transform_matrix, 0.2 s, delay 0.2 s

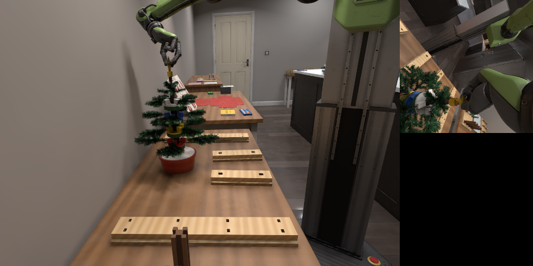R 358 -577 1157, 50 27 -83, -44 90 2, 3, tips 13 37 124, 23 54 126, 6 56 125, -10 43 56. Base. Camera 986 33 1170, -75 -58 -32, -59 80 -5
matrix: -0.747 -0.442 0.497 0.358 -0.353 0.897 0.267 -0.577 -0.564 0.024 -0.826 1.157; gripper: 0.003; thumb: 0.013 0.037 0.124; index: 0.023 0.054 0.126; middle: 0.006 0.056 0.125; ring: -0.010 0.043 0.056
base: 0.000 0.000 0.000

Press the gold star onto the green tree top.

matrix: -0.747 -0.442 0.497 0.357 -0.353 0.897 0.268 -0.576 -0.564 0.025 -0.826 1.152; gripper: 0.000; thumb: 0.018 0.064 0.113; index: 0.020 0.040 0.120; middle: 0.005 0.046 0.119; ring: -0.010 0.042 0.056
